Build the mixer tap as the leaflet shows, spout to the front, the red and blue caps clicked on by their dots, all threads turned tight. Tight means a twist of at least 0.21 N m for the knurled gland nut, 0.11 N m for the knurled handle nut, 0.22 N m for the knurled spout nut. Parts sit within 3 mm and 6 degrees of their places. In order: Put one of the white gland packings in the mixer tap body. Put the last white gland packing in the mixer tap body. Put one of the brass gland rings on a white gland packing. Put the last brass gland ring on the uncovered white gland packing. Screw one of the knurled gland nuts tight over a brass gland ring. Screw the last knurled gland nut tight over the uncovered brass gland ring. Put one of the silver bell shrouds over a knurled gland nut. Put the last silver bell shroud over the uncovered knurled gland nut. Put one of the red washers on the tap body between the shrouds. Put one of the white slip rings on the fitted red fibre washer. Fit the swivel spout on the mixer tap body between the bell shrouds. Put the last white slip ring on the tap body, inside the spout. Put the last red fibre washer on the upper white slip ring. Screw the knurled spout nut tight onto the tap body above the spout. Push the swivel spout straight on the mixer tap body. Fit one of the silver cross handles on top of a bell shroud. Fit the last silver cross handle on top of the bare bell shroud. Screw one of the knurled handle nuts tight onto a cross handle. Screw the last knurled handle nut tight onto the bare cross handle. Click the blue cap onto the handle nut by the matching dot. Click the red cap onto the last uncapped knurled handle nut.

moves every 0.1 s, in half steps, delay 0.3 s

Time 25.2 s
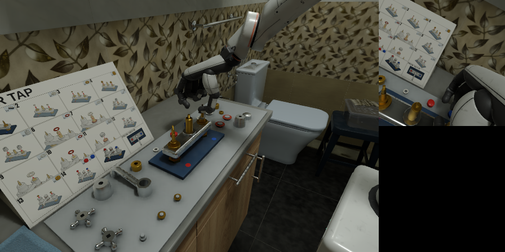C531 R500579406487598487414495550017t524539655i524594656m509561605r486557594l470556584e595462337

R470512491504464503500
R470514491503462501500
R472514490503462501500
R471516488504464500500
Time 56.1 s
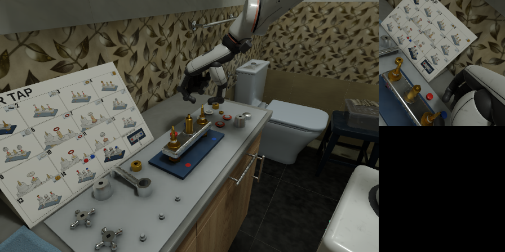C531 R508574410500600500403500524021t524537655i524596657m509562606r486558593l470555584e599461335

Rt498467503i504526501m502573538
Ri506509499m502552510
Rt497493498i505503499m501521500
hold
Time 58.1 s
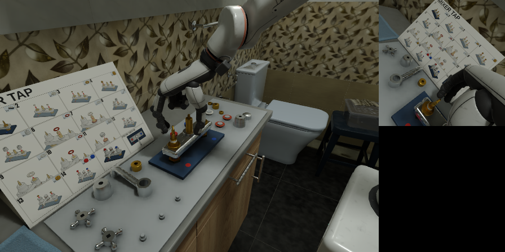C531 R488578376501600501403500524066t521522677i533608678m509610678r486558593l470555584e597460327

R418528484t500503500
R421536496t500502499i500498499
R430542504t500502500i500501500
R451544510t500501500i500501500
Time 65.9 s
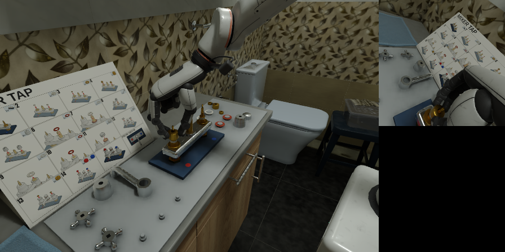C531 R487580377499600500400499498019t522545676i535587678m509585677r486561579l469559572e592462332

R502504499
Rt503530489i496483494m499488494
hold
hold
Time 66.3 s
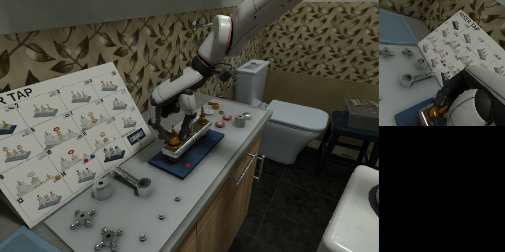C531 R487582377499600500400499498019t522545676i535586678m509585677r486561579l469559572e591462333

Rt501515496i498491498m500494498
Rt499500500i501500500m501500500
R500498500t500499500i500501500m500501500
Rt500499500i500502500m500502500
R501498497t500499500i500502500m500502500
R502498499t500498500i500503500m500503500
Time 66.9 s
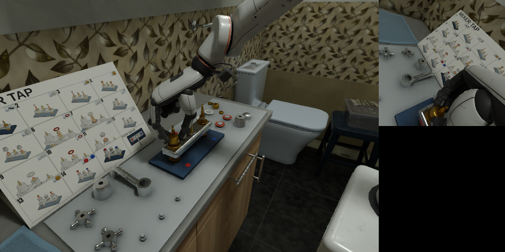C531 R487582377499600500400499498022t522543677i535587678m509585678r486561579l469559572e591462333

R515498512t500497500m500503500
R525500527t500498499
R518500536t500500499i500500499m500503500r500499502l500499502
R502500535i499494498
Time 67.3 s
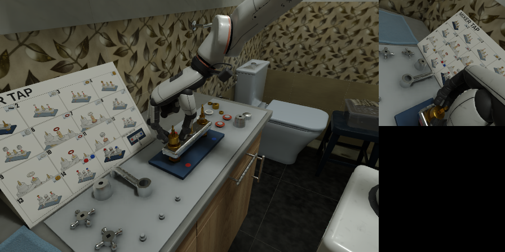C531 R487582377499600500400499498027t522541677i535590678m509588677r486561579l469559572e592462333

R483500515i498491498
R470498493i498493499
R474498475502500499500t500500501i499499500r500499503l501500502
R486498469i500502500r500498506l500500504
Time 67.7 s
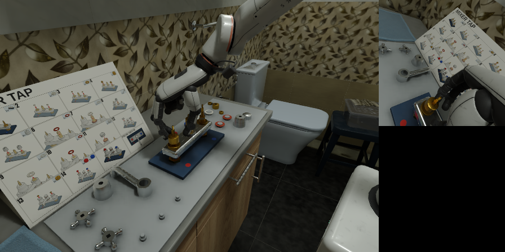C531 R488582384499600500400499498031t522540676i535593678m509591677r486560581l468558574e590463335

R499498462m500501500r500499506l501498507
R504498455i500502501r500501505
R503500453t506505499r500500503l501498504
R508500462t507509498r500499502
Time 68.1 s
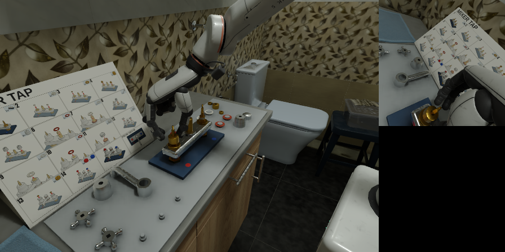C531 R483582379500600501400500498033t517537677i534591677m509592677r486558586l468558577e589463334

R523498475t504508499
R539498484t500502500r500499502l501500501
R532498506t498499501r500499502l501500502
R516498528r500500503
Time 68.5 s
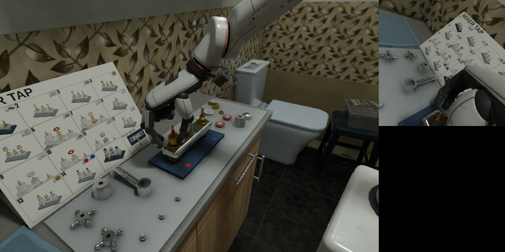C531 R485583371500600501400500498030t523541676i534593678m509593678r486558590l469556582e593461330

R504500552r500500502
R504500568t500499500m499493499
R503502559m499490498
R499500546m500495499
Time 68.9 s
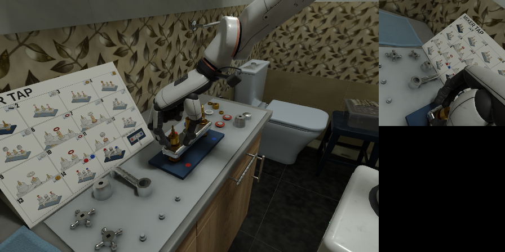C531 R489582373499600500400499498034t522541677i534593678m509600679r486557593l470555584e594461331

R482500518i498492498m501500500
R467498492i499493498m500502500
R472498476i500499500
R489498470m500501500
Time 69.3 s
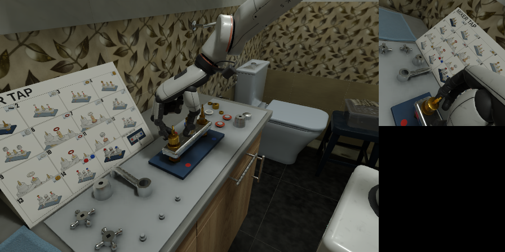C531 R488582384500600500400500498031t522540677i534594679m509590678r486557593l470555584e590463335

R499498462i500502500
R502498456t503502500i500501500
R503500453t506505499
R508500462t507509499
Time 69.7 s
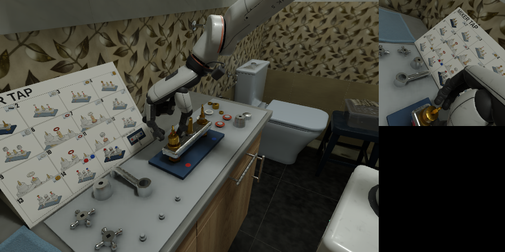C531 R484583379500600501400500498033t517537677i534592678m509592678r486557593l470556584e589463334

R523498475t504509498
R537498485t500502500
R532498506t499499500
R516500528l500500501
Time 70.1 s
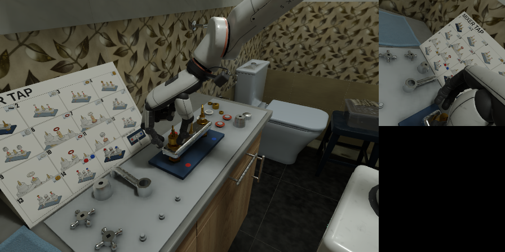C531 R485583371500600501400500498031t522541676i534593678m509592678r486557593l470556584e593461330

R507500553
R505500567t499499500m499494499
R503502562m499491498
R497500547i499494499
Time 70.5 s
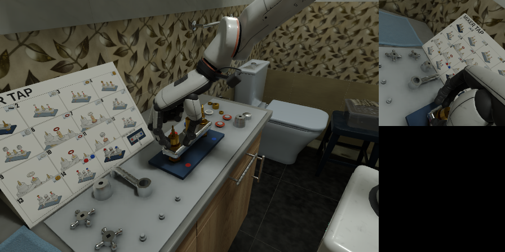C531 R489582371499600500400499498033t522541676i534593678m510598679r486557593l470555584e595461329

R482500518i498491498m500500499
R469498491m500501500
R472498476i500499499
R487498471i500501500
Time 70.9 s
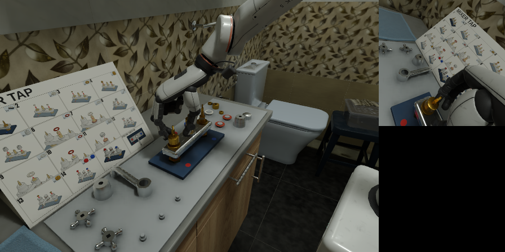C531 R488583384500600500400500498031t521540676i534594678m509591678r486557594l470555585e590463336

R499498462
R503500453i500501501
R505500453t507504500
R508500462t508509499
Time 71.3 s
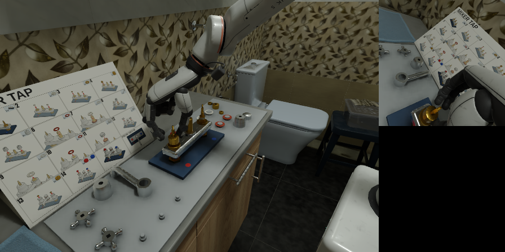C531 R483583380500600501400500498033t517538676i533591677m509592678r486557594l470555585e589463334

R523498475t505508499
R537498485t500502500
R532498506t498499500
R514498527
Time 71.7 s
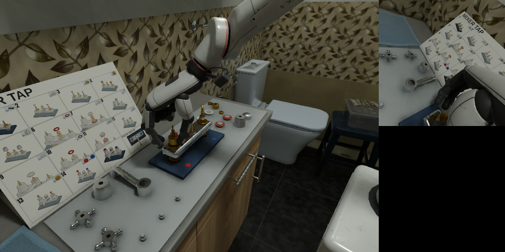C531 R485583371500600501400500498030t523541676i533592678m509592678r486557594l470555585e593461330

R492500538
R480500540
R485500523m499494498
hold
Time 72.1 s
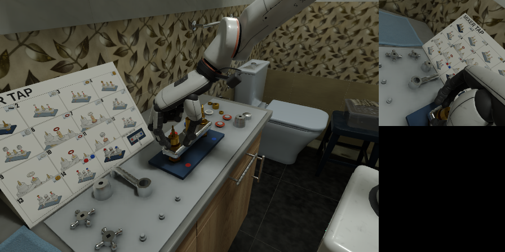C531 R489583372499600500400499498033t522541676i533592678m510598679r486557594l470555585e593461331

R502498499m499500500
Rm500501501
hold
hold
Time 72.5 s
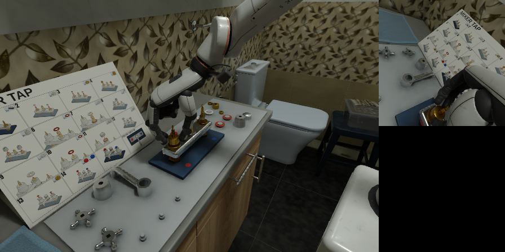C531 R486583377500600500400500498030t521540676i533592678m509591677r486557594l470555585e591462333

hold
R500498500
hold
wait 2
R517498516
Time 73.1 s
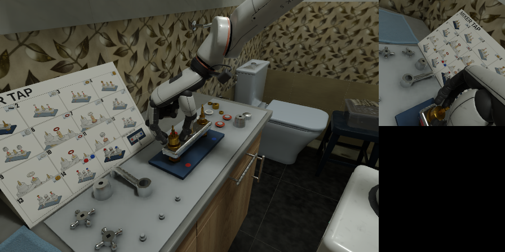C531 R486583377500600500400500498031t521540676i533592678m509592678r486557594l470555585e591462333

R529498530t500501501
R521498536
R504500534
R483500515i499492498
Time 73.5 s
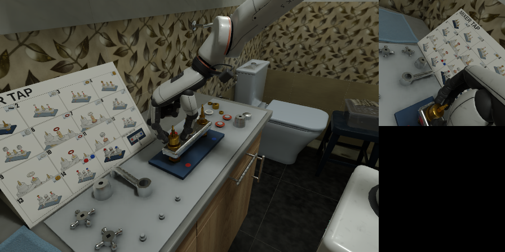C531 R489583380499600500400499498033t521540677i534597679m509592678r486557594l470555585e592462333

R469498491t500500499i499494498
R472498476i500499500
R489498470i500501501
R500498462i500502501
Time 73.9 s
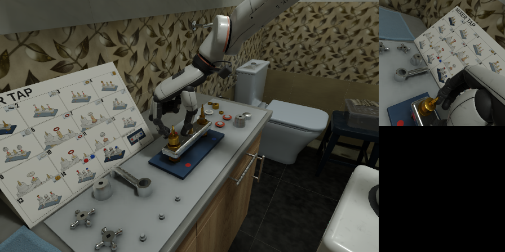C531 R485583383500600500400500498030t521541677i533591678m509592678r486557594l470555585e589464336

R503498453i500501500
R503498453t507504500
R507500461t508508500
R524498472t505508499
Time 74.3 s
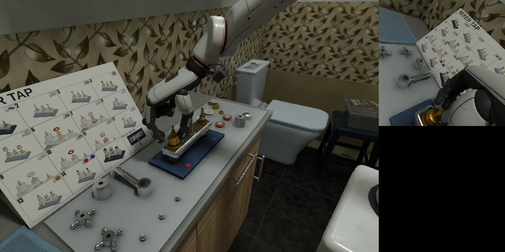C531 R484583376500600501400500498037t516534677i533592678m509592678r486557594l470555585e590463333

R538498483t500502500
R532498506t498499500
R516500530
R506500555m500499499
